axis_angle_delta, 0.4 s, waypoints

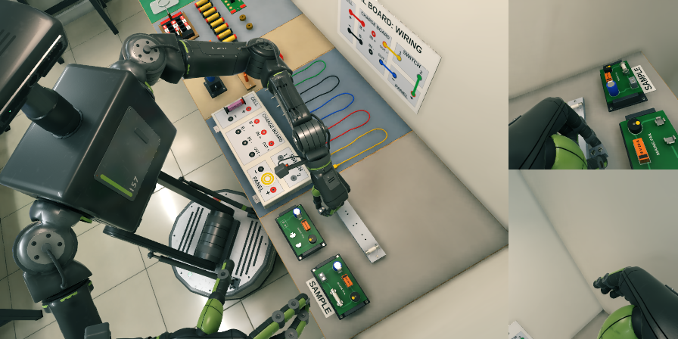R 465 -174 1278, 20 90 -39, 98 -16 13, 96, tips 15 -12 123, 21 106 124, 4 106 125, -13 107 122, -28 104 102. L 489 67 884, -14 -20 -97, -84 55 0, 2, tips 15 -33 124, 16 -56 125, 6 -45 63, -10 -42 56, -22 -42 51. Camera 558 -192 1749, -30 34 -89, 94 29 -20

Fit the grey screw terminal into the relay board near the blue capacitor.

right position: 0.0 0.0 0.0
left position: -3.7 -1.9 0.5; rotation: 0.01 0.01 -1.00 25.8; gripper: 0.0; thumb: 0.2 -1.7 -0.6; index: 0.3 1.6 -0.6; middle: 0.0 0.1 0.0; ring: 0.0 0.0 0.0; little: 0.0 0.0 0.0
